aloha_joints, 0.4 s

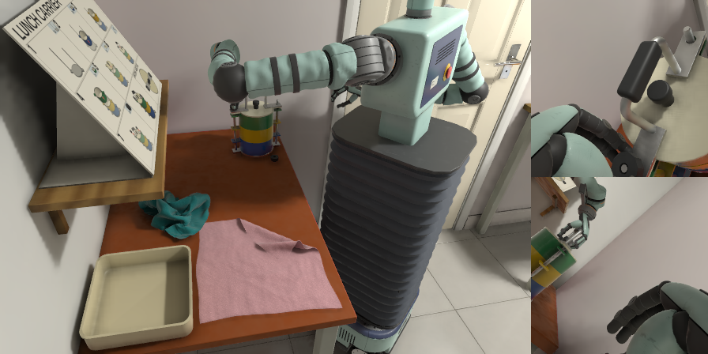R joints -30 32 -14 129 98 -17 -70, 302 -174 120, 59 41 -70, 58 39 72, 22, tips 13 22 105, 18 56 106, 4 56 105. L joints 63 63 -62 99 105 -72 12, 488 207 187, -13 18 -98, -57 79 22, 22, tips 13 -22 104, 18 -56 106, 4 -57 106. Torso joints 321. Base. Camera -336 1055 753, 51 -63 -59, -77 -63 1
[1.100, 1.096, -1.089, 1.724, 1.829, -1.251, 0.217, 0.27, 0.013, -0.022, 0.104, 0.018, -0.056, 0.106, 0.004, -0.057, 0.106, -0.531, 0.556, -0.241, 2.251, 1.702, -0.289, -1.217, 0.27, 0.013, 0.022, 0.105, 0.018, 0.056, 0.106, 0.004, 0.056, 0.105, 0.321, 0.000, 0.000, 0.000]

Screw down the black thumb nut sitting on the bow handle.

[1.131, 1.116, -1.148, 1.797, 1.643, -1.248, 0.710, 0.34, 0.013, -0.020, 0.104, 0.018, -0.060, 0.106, 0.003, -0.060, 0.106, -0.529, 0.555, -0.242, 2.249, 1.701, -0.289, -1.216, 0.27, 0.012, 0.022, 0.105, 0.017, 0.056, 0.105, 0.004, 0.056, 0.105, 0.321, 0.000, 0.000, 0.000]
